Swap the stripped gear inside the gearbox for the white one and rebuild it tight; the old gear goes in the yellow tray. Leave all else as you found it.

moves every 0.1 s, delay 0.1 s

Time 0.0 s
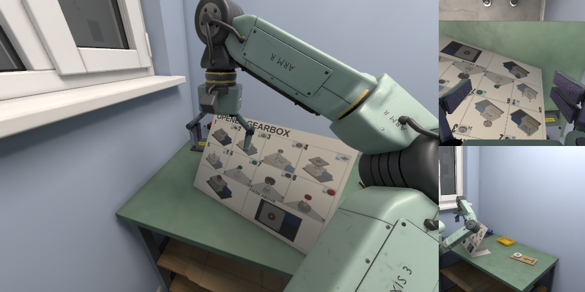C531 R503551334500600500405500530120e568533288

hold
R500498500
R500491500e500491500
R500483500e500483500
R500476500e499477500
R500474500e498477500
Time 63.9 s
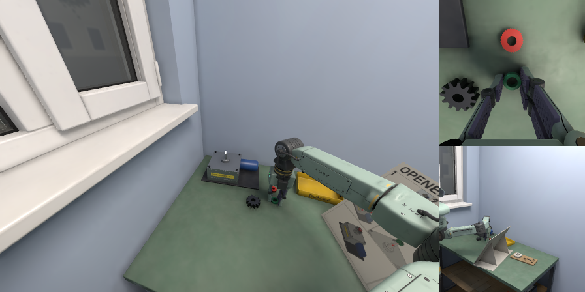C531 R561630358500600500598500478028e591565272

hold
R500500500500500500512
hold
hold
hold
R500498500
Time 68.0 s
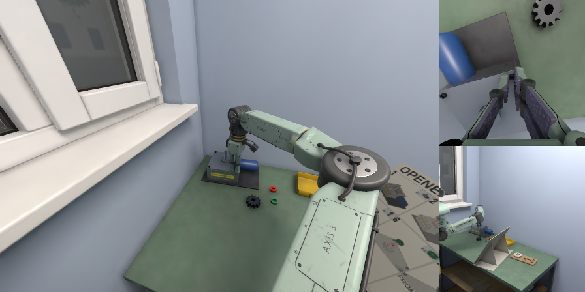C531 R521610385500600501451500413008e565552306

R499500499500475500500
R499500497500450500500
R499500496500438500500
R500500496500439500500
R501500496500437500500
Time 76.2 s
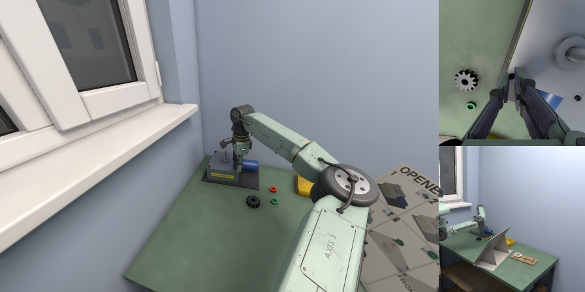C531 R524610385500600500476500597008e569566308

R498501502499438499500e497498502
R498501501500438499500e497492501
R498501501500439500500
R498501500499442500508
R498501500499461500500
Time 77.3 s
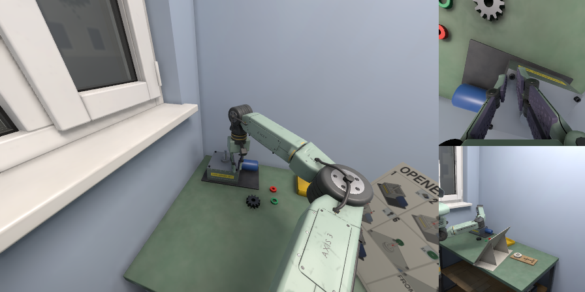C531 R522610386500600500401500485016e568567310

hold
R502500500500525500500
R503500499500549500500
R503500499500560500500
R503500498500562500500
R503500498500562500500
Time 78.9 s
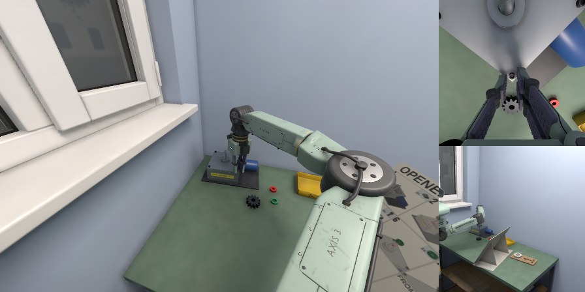C531 R523610383500600499588500547016e567554305

R497500500500561500500e500499499
R497500501500561500500e499501501
R497500502500563500500
R497500502500562500500e499503502
R498499502500561500500e499504503
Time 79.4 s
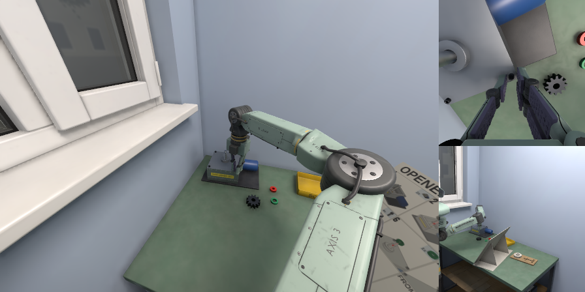C531 R522610383500600500574500433016e567553305

R498501503500562500500
R499500504500563500500e498500502
R500500503500563500500e499502503
R501500503500557500491
R501500502500538499500
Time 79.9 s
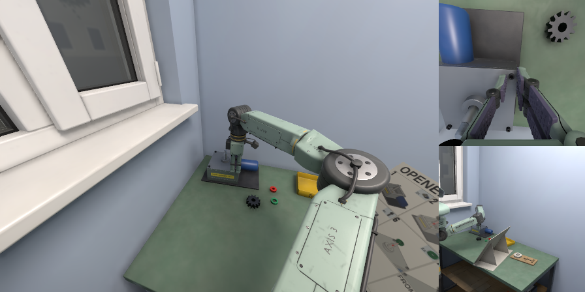C531 R521610385499600500484500401016e566554306

R500499501500517500500
hold
hold
hold
hold
R499501498500475500500
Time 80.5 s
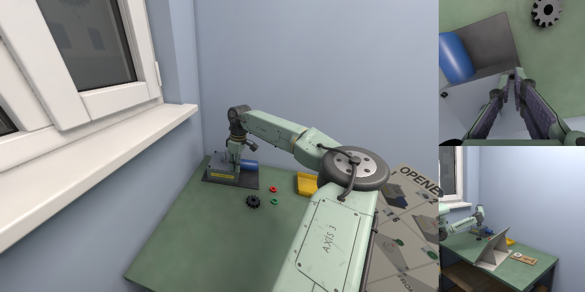C531 R521610385500600500451500413008e565552306

R499501497500450500500
R500501496500439500500
R500501496500437500500
R501501496500437500500
R502501496500437500500
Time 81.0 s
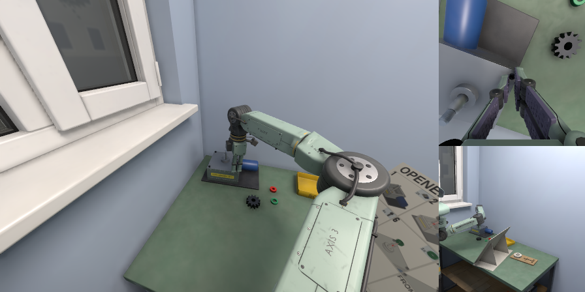C531 R521610384500600501526501403008e567556306

R502501497499437500500
R503500497499438500500
R503501498499437500500
R504501498500437500500e503513502
R504501499500437500500e502514503
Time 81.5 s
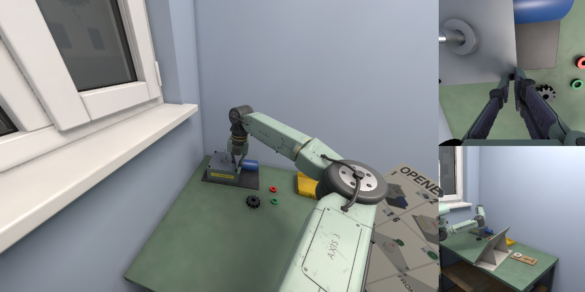C531 R522610383499600500598501481008e569562307

R504501500500438500500
R503501500499436499500
R503501501500436499500e499499501
R503501502499438500500e498494500
R502501502499438500500
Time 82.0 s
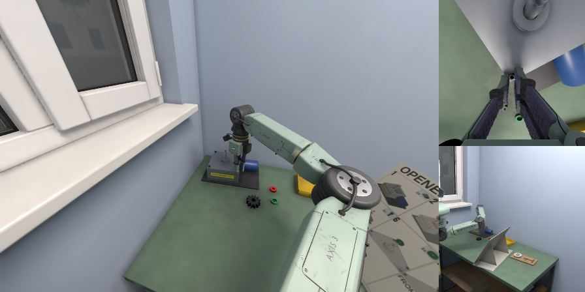C531 R524609384500600500560500580008e569566308

R501501502500437499500
R501501503500437499500
R500501503500437500500e498500502
R499501502499437500500e497494501
R499501502500438500500
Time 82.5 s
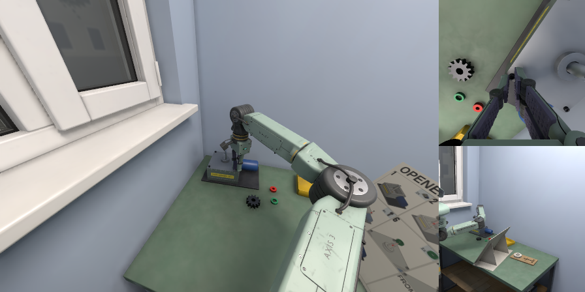C531 R524609385500600500454500589008e568566309

R498501501500438499500
R498501501500438499500
R498501500500441500508
R499501500500461500500
R499501500500483500500
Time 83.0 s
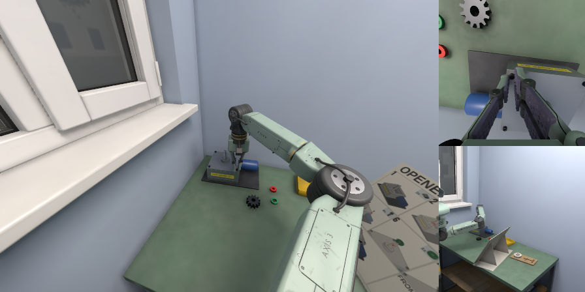C531 R523609386500600501400500500010e568567310

hold
hold
hold
R502500500500525500500
R503500500500549500500
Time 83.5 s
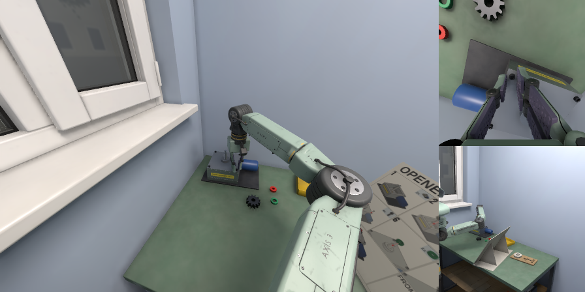C531 R522610386500600501401500485016e568567310

R503500499500561500500
R503500498500563500500
R503500498500562500500
R502500497500562500500
R502499497500562500500
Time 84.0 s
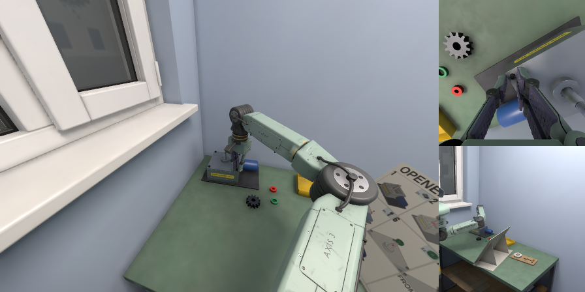C531 R524610385501600500435500576016e568564308

R501499497500562500500
R500500497500562500500
R499500496500562500500
R499500497500562500500
R498500498501562500500
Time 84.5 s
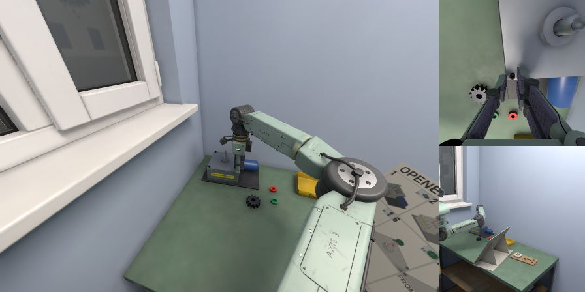C531 R524610384501600499529501596016e568559306

R497500498500561500500
R497500498500562500500
R497500499500561500500
R496500500501563500500e500498499
R497500501500563500500e499500501
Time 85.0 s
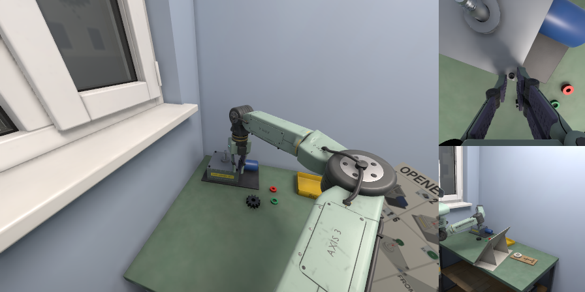C531 R523610383500600499599500517016e567553305

R497500502500562500500e499503502
R498499502500562500500e499502502
R497500502500561500500
R498500503500562500500e498500502
R499500504500562500500e498501502
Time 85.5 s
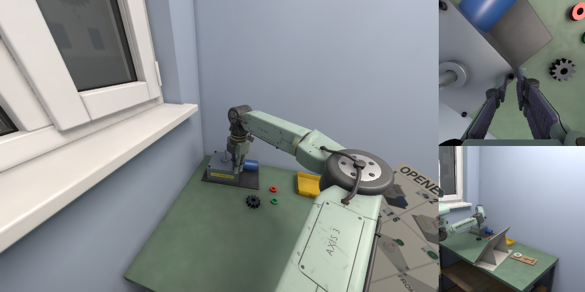C531 R521610384499600500549500413016e566553305

R500500504500562500500e497497501
R501500503500559500491
R501500502500538500500
R501500501500517500500
hold
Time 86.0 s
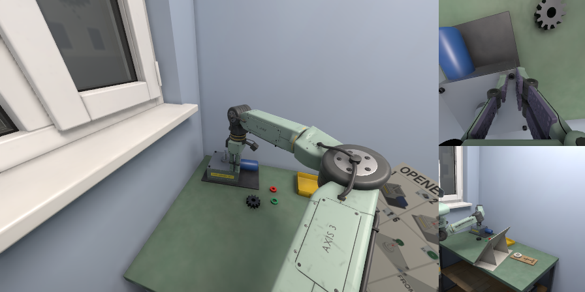C531 R521610385500600500457500410014e565551306

hold
hold
hold
R499500498500475500500
R499500497500450500500
R500500496500439500500
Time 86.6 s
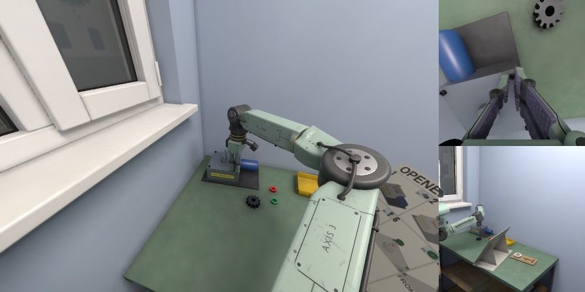C531 R521610385500600501462500407008e565552306

R500500496500437500500
R501500496500438500500
R502500496500438500500
R502500497499439500500
R503500497499438500500
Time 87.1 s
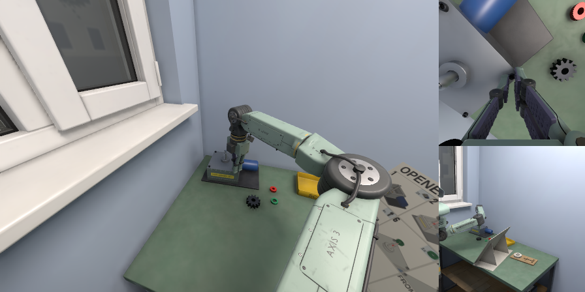C531 R521609384499600501557501418008e568557306

R503500498500438500500
R504500498500438500500
R504500499499438500500
R504500500499439499500
R503500501500439499500
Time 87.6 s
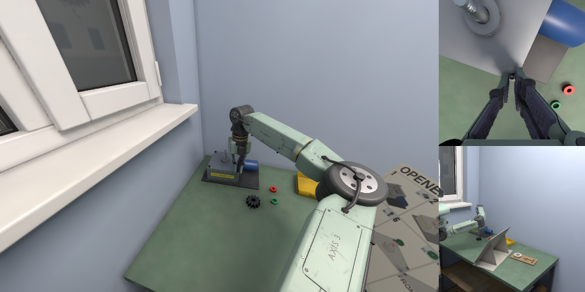C531 R523609383499600500596501526008e569563307

R503500501500438500500
R502500502499437500500e499502501
R502500502499437500500e498497501
R501501502500438499500
R501501502500439500500
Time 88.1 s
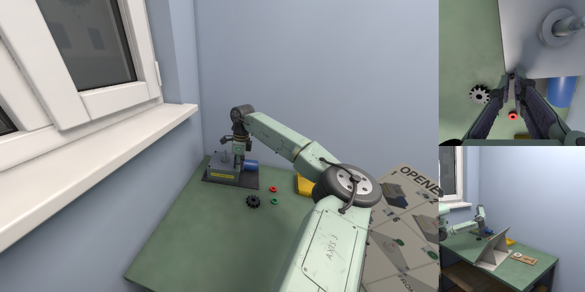C531 R524609384500600500519500598008e569565308

R500501503500438500500
R499501502499437500500e497499502
R498501502500437499500e497492500
R498501501500438499500
R498501501500438500500
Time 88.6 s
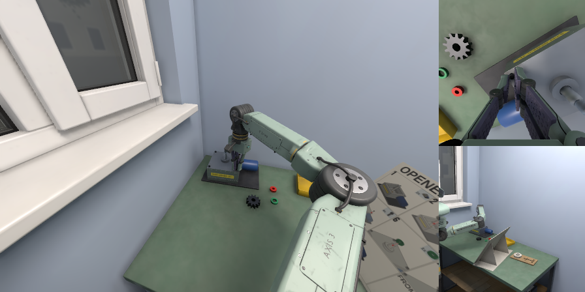C531 R523609386500600500420500561008e568564309

R498501500499442500508
R498501500500461500500
R500501500500484499500
R500501500500496500500
hold
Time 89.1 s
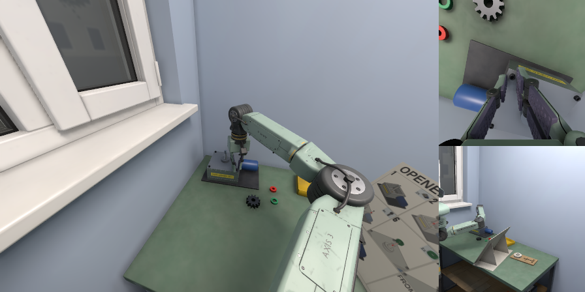C531 R523609386500600501401500486017e568566309

hold
hold
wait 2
R501500500500525500500
R503500500500549500500
R504499499500561500500
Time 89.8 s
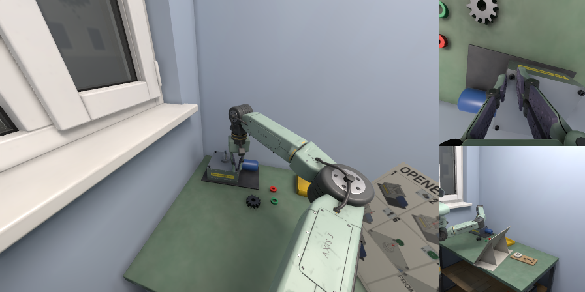C531 R523610386500600500400500508016e568566309

R503499498500561500500
R502500498500562500500
R502500498500561500500
R502500497500560500500
R501500497500561500500
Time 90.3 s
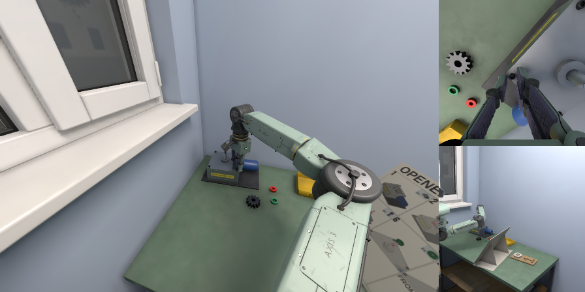C531 R524609385501600500460500592016e568562308

R500500496500562500500
R499500496500562500500
R498500497500561500500
R498500498500560500500
R498500498500561500500
